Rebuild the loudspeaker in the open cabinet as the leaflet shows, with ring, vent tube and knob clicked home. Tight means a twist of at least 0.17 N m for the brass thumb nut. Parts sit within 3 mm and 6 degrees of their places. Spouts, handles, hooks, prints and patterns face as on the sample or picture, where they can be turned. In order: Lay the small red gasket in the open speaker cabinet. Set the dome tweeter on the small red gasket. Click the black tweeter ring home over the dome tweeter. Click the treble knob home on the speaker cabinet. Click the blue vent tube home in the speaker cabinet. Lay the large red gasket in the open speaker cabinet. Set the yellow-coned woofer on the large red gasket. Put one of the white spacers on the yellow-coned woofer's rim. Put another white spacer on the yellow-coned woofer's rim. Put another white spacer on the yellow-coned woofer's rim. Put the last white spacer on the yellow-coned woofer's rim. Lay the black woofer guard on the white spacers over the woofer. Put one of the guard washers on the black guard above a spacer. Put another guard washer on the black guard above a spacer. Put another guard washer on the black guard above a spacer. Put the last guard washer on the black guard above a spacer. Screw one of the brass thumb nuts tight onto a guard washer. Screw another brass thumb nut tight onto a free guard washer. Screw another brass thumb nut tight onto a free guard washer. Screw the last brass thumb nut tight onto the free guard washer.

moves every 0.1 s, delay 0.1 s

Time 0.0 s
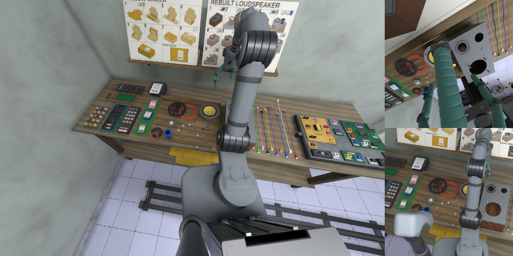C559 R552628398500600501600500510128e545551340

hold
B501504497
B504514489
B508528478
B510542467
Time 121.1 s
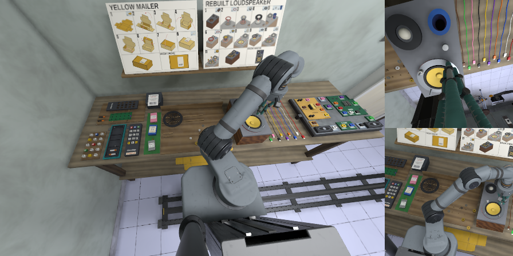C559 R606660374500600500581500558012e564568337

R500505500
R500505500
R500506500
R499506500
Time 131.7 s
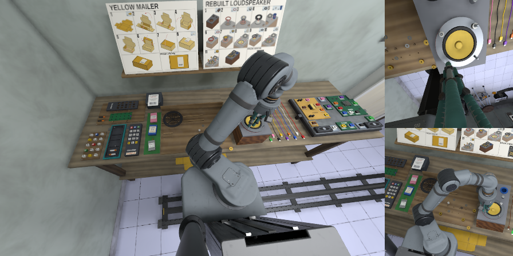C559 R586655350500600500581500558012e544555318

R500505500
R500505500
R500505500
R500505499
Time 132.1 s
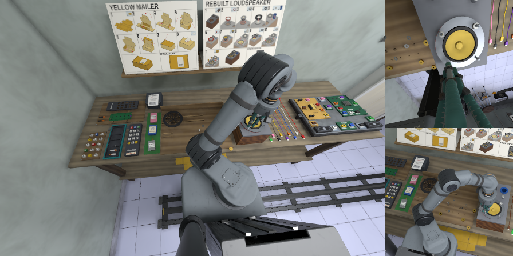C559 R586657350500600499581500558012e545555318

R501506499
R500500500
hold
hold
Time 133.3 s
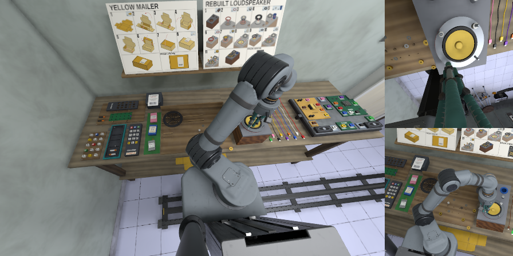C559 R586656350500600500581500558012e545555318

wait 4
R501501499
R501502499
R501504499
R500505499
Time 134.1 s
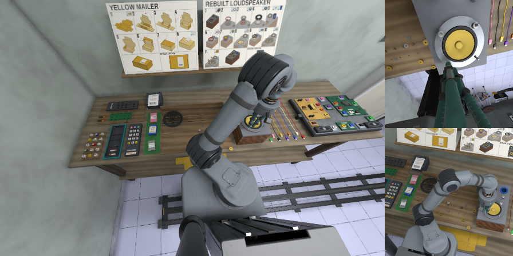C559 R586657349500600500581500558012e545555318

R500505500
R500506500
R500506500
R500506500
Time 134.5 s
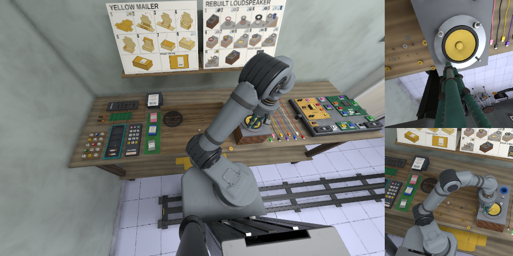C559 R586659349500600499581500558012e546556319

R500505500
R500505500
R500506500
R500506500
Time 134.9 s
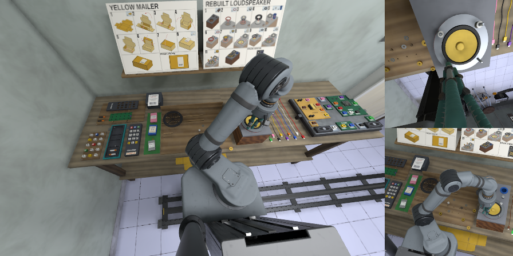C559 R586662349500600499581500558012e547557319

R500505500
R500505500
R500504500
hold
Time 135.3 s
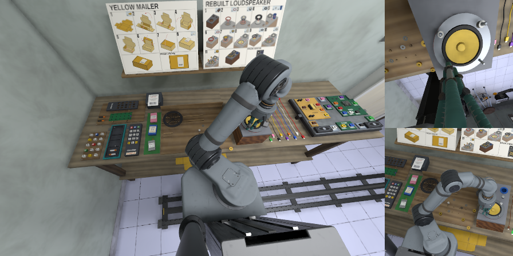C559 R586663349500600500581500558012e547558320

R500500500
hold
hold
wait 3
R500500500500500500511
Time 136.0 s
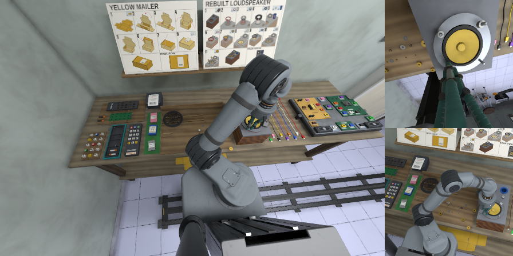C559 R586663349500600500581500558012e547558319

hold
hold
hold
hold
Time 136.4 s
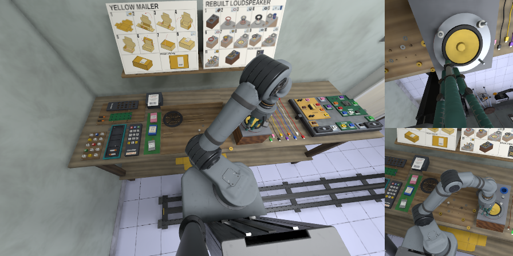C559 R586663349500600500581500558023e547557319

hold
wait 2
R500493500
R499485500
R495477501
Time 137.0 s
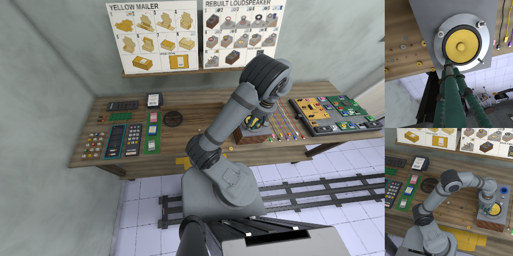C559 R586661349500600500581500558023e547557319

R488473503500500500503
R473480506
R459490509
R450501510
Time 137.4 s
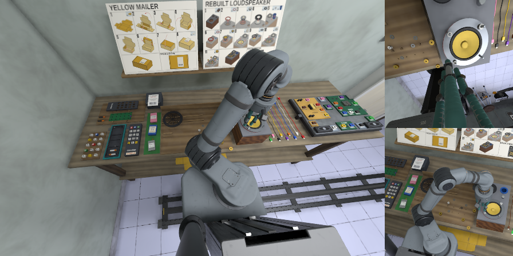C559 R575652352500600500581500558026e537552316

R447508511
R447514511
R448517511
R449520511
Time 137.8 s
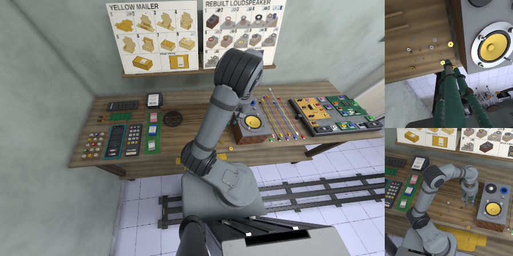C559 R552657357501600499581500558026e526552315

R449522511501500501500
R451525511
R452527510e479515510
R455530510
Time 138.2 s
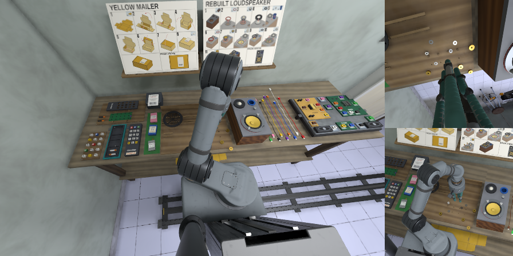C559 R531668361500600500582500558026e517556319

R458533509
R467533507
R477531505
R487523503
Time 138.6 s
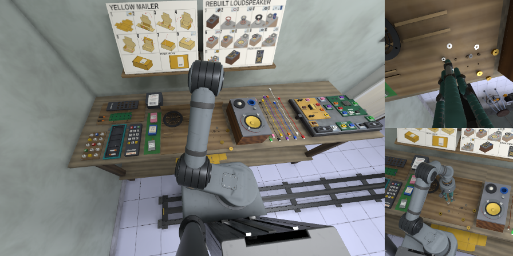C559 R517681364500600499581500558026e511562324

R494515502
R498507501
hold
hold
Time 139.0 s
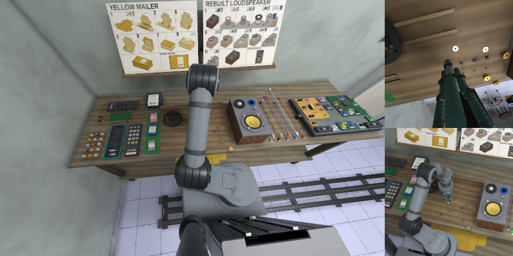C559 R514686365500600500582500558026e510567328

hold
hold
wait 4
R500506500
R500513500
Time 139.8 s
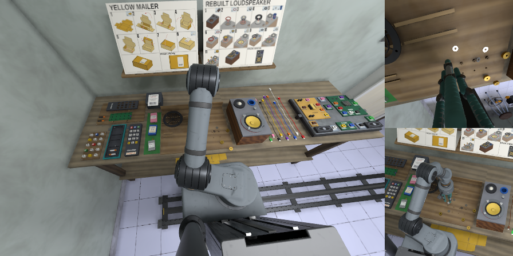C559 R514687365500600500581500558026e510567329

R500517500
R500517500
R500515500
R500511500
